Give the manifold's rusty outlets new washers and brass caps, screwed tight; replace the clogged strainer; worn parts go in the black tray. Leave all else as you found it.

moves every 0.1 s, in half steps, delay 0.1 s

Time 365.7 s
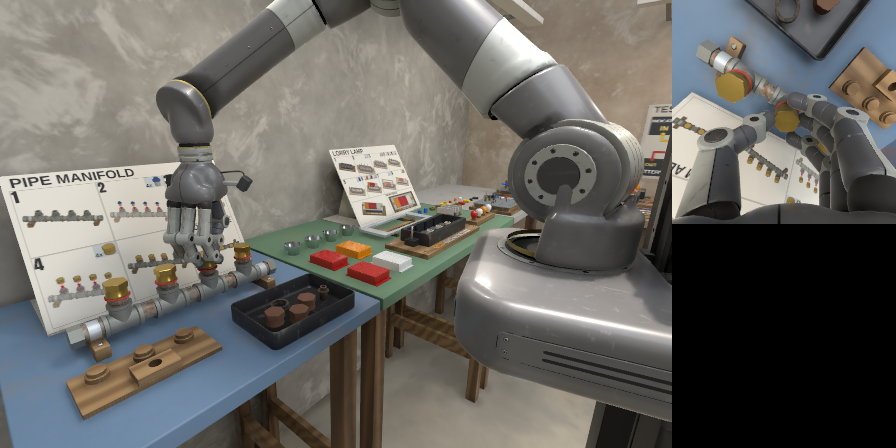C516 R434556414500600500461500408028t500477675i530513675m500528678r470514675e520439402

R498500497500604500500t500505499i500506502m500491498r500506502
R498500497500604500500t500503499i500506501m500492498r500506501
R496500498502604499500t500502499i500505501m500494498r500505501
R497500499502604499500t500501500i500504501m500495499r500504501
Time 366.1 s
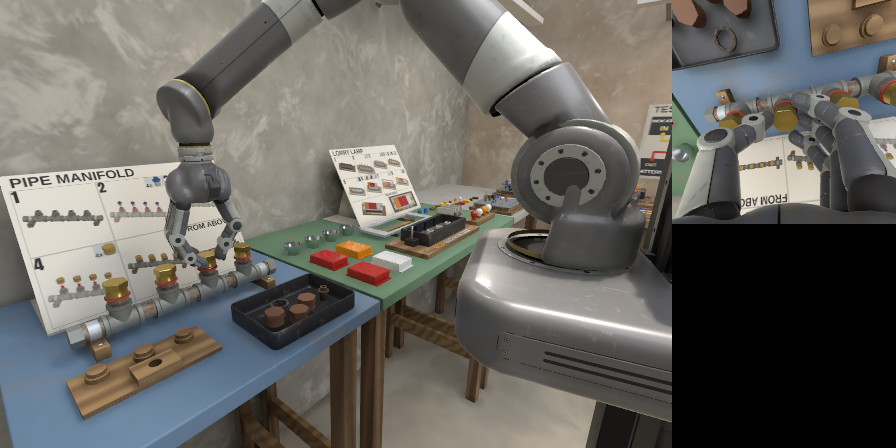C516 R434556414500600499411500454029t500475676i530518677m500527678r470519676e518438398

R497500499500606500500t500503499m500494499r500502501
R500500500501608502500t500507498i500499500m500493498r500499500
R500500500501608502500t500512496i500496499m500491498r500496499e493494479
R500500500500608500500t500511497i500497499r500497499
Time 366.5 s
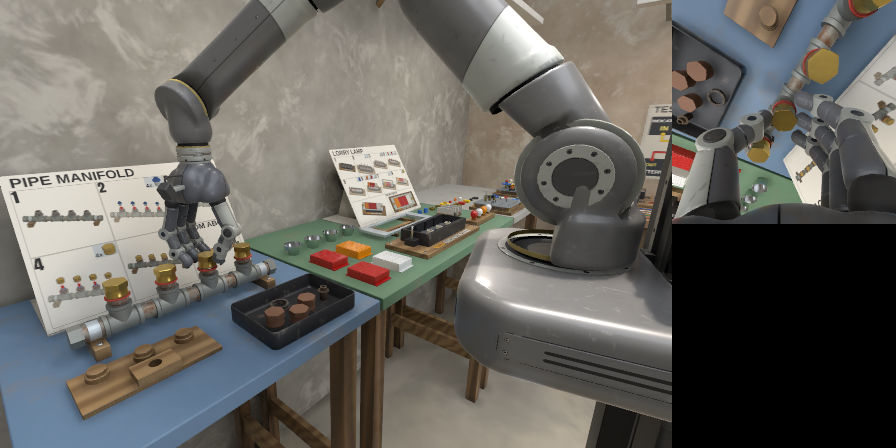C516 R434556413500600500406500533030t500473676i530522677m500526678r470523677e516436391

R498500501500608500500t500510497
R498500501500608500500t500508498m500492498
R499500503500608500500t500506498i500501500m500493498r500501500
R499500503500608500500
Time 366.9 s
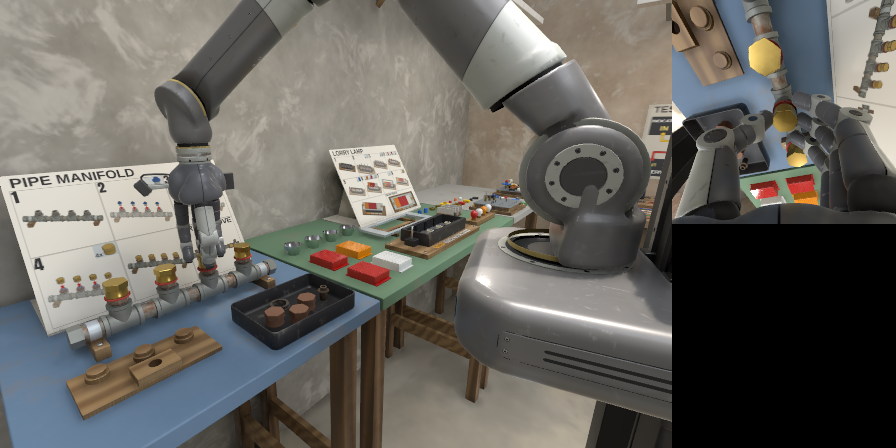C516 R434556413500600500470500596029t500474676i530519677m500526679r470520676e513436385

R501500502500608500500t500505499i500502501r500502501
R501500502500608500500
R501500502502608499500t500506498i500500501m500492498r500500501
R501502502502608499500m500493498
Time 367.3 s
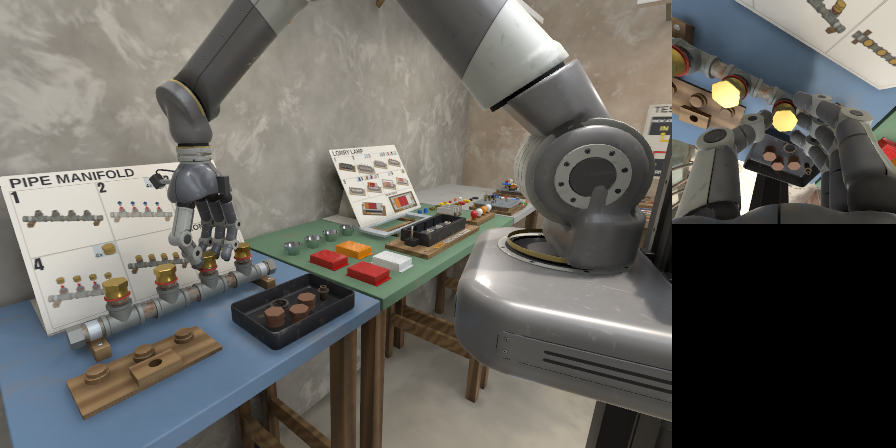C516 R434556413500600499541501591030t500473676i530520677m500526678r470521677e511436380

R501502502500608500500t500506499i500500499m500494499r500500499
R501500502500608500500t500504499i500501500m500495499r500501500
R500500500500594500500t500503499i500501500m500496499r500501500e492504477
R500502500502554499500t500501500i500500501m500499500r500500501
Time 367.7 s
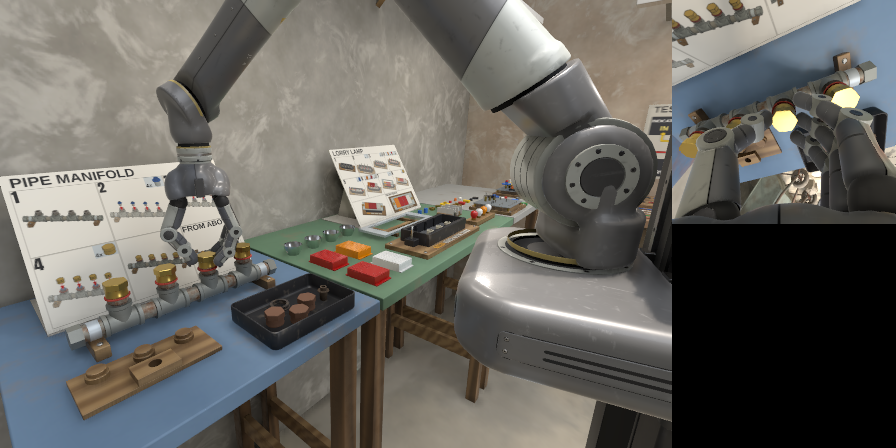C516 R434556414500600500598500522030t500473676i530520677m500526679r470521677e508437372

Rt500499500i500501501m500501500r500501501
R500500500500496500500t500498500i500502500m500502500r500502500
R502500499500478500500t500496500i500504500m500504500r500504500
R503500501500440500500t500494500i500507500m500505500r500507500
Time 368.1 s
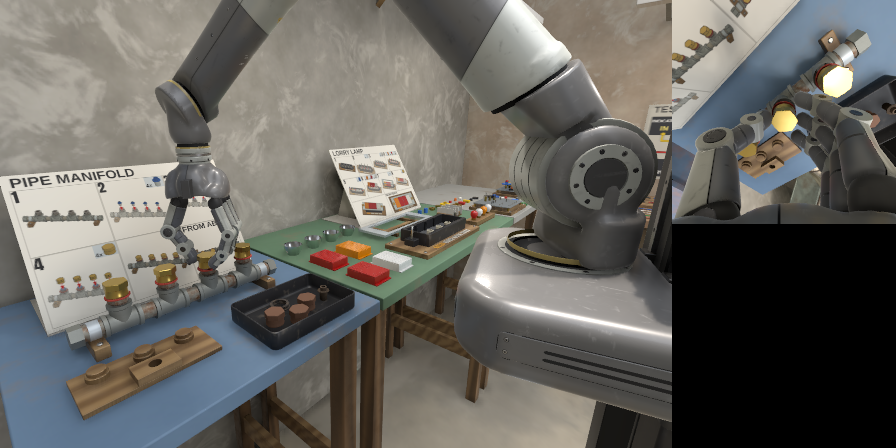C516 R434556414500600500599500511033t500471676i530522678m500528679r470523678e508437372

R500500500500406500500t500493499i500510500m500505499r500509500
R500500500500394500500t500495499
R500500500500392500500i500506500r500505500
R500500500500392500500t500499500
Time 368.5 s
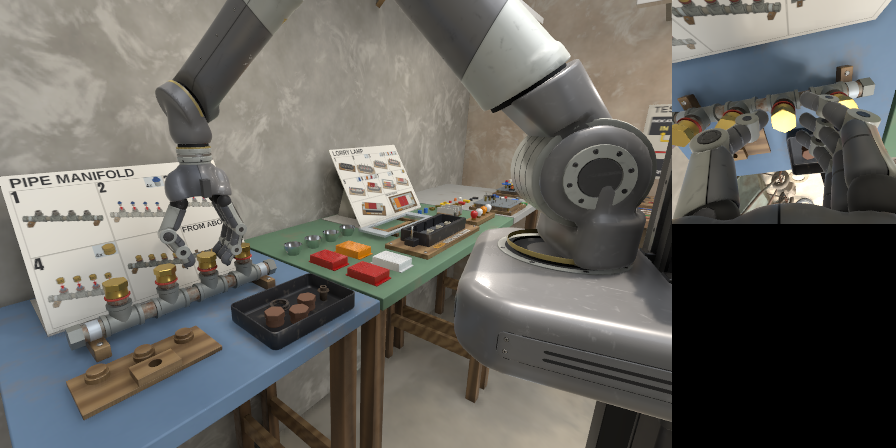C516 R434556414500600500576500565044t500466676i530530678m500532678r470531678e510436376

R500498500500392500500
R500498500498394501500
R500500500497394499500
R500500500499392498500
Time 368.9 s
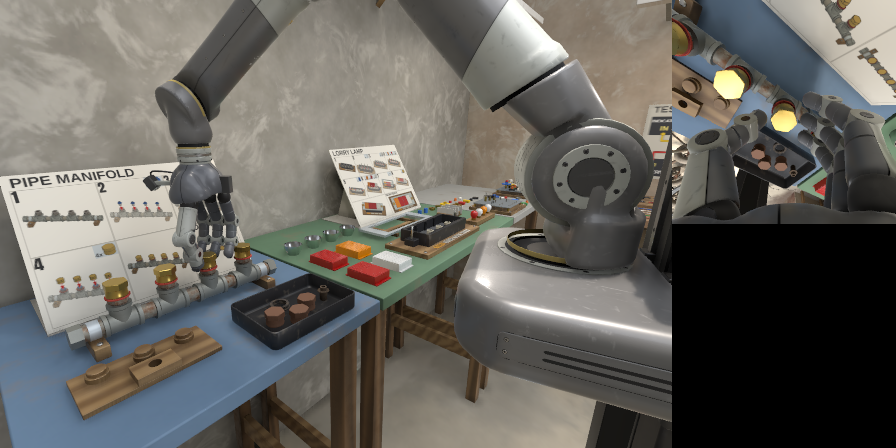C516 R434556414500600500494500600045t500464676i530533678m500533678r470533678e513436384

R500500500500392500500e513502534
R500500500500394500500
R501500502500394500500
R500500500500392500500
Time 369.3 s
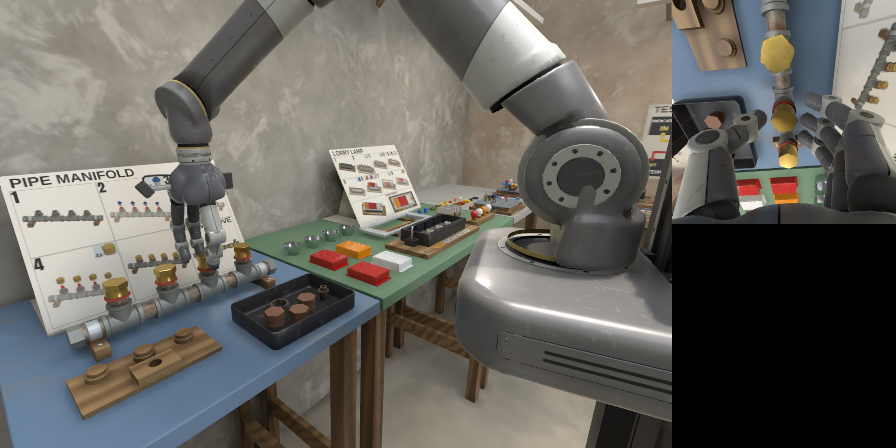C516 R434556414500600500429500571045t500464676i530533678m500533678r470533678e515436389

R500500500500394500500
R500500500500394500500
R500500500500392500500
R500500500499392498500
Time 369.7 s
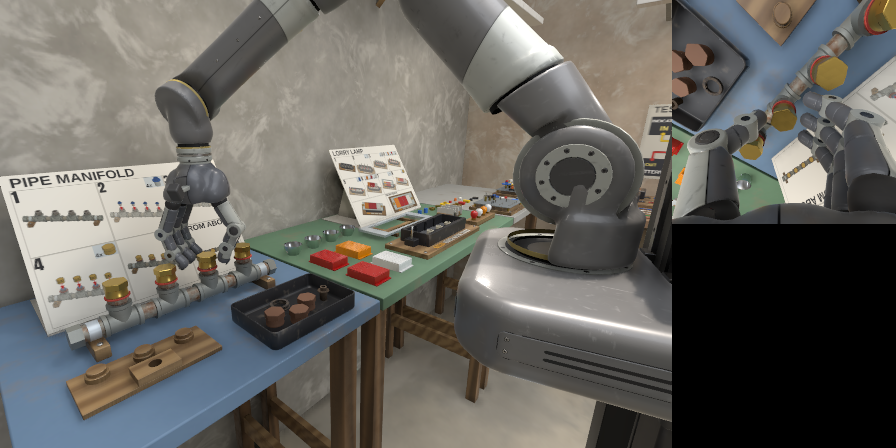C516 R434556414500600500400500496045t500464676i530533678m500533678r470533678e517437395

R500500500499394498500
R500500500500394500500
R502500499500396500500
R500500500500398500500
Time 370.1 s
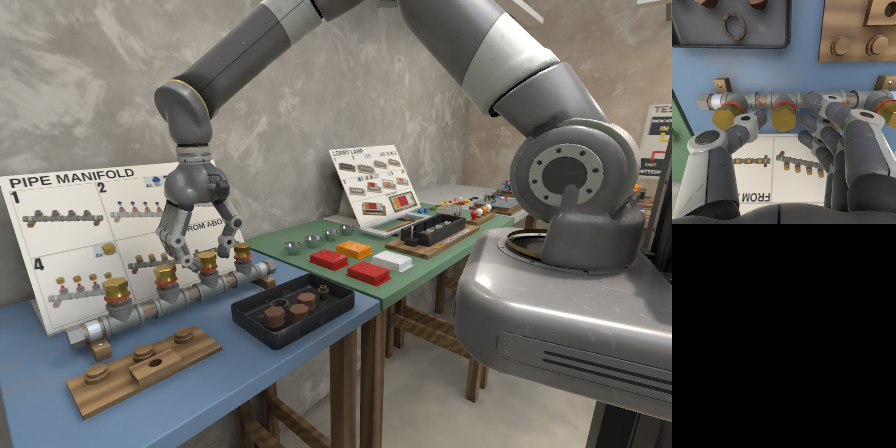C516 R434556413500600500443500418045t500464676i530533678m500533678r470533678e520439402

R498500501500398500500e509512532
R500500500500398500500t500503500i500497500m500497500r500497500
R501502502500398500500t500510500i500495500m500495500r500496500
R500500500500400500500r500496500
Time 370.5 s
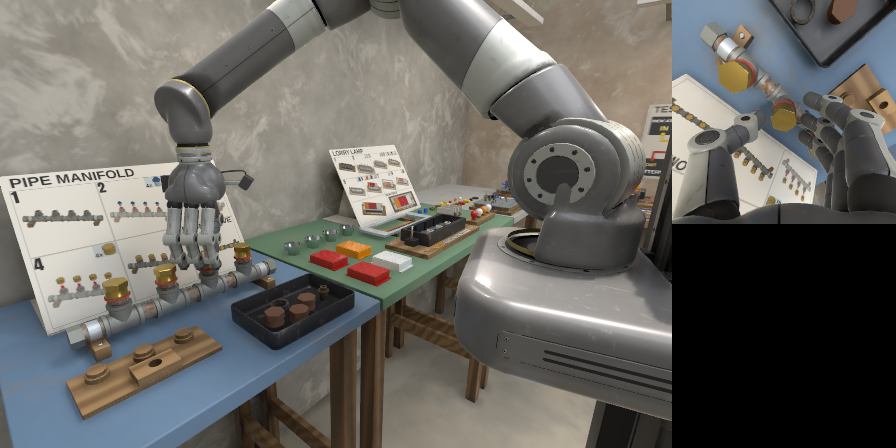C516 R434556414500600500508500400045t500465676i530533678m500533678r470532678e521441407

R500500500500430500500t500504500i500495500m500495500r500496500
R500500500500470500500t500499500i500495500m500495500r500496500
Rt500498500r500496500
Rt500501500i500500501m500499500r500501500
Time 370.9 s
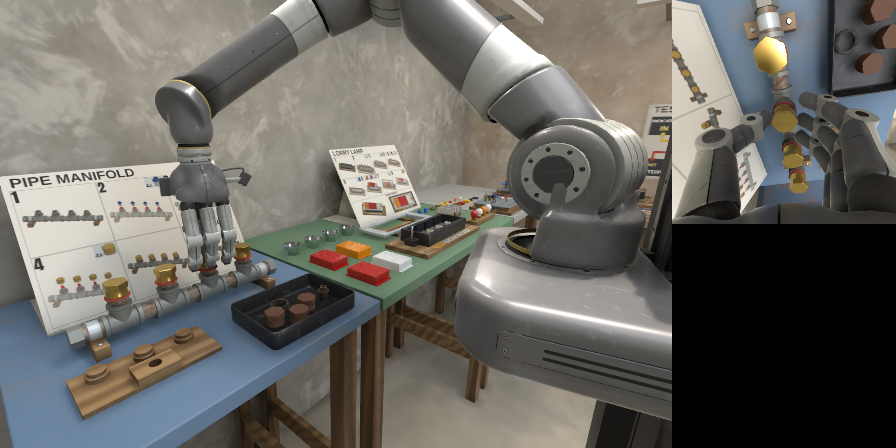C516 R434556414500600500557500418033t500471676i530526678m500527678r470527678e522442410

R501500502500502500500t500514496i500495498m500494498r500495498
R501500502500530500500t500523492i500491497m500490497r500491497
R500500500500568500500
R501498497500590500500t500520493i500492498m500486496r500492499
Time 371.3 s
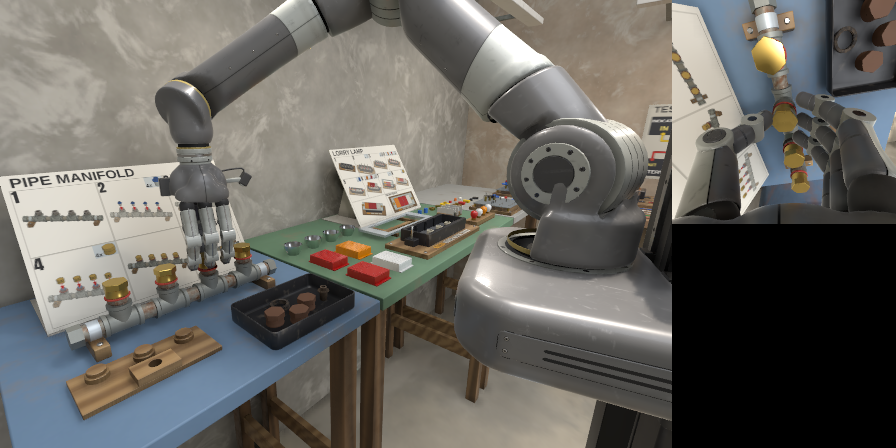C516 R434556414500600500549500413029t500475675i530521677m500527678r470523676e522442410

R502498495500594500500t500518494m500484496
R502498495500594500500t500516494m500486496
R500498496500596500500t500513495i500501500m500488497r500501500
R499500494500596500500t500508498i500504502m500490498r500504501
